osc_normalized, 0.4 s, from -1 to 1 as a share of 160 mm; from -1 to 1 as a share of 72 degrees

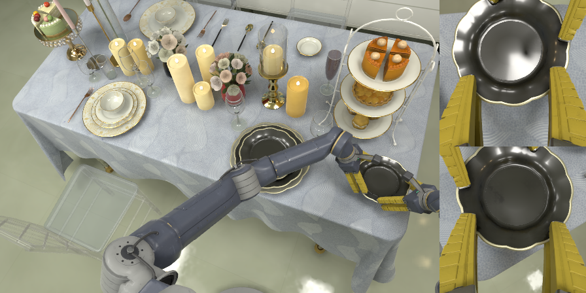R 784 -135 63, 15 54 -83, 96 -27 0, 103. L 780 -22 62, 20 -52 -83, -93 -37 0, 103. Camera 166 -79 1278, 27 41 -87, 66 -74 -14

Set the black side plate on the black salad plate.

[-0.068, 0.047, 0.011, 0.000, 0.000, 0.000, -0.84, -0.066, 0.049, 0.011, 0.000, 0.000, 0.000, -0.81]
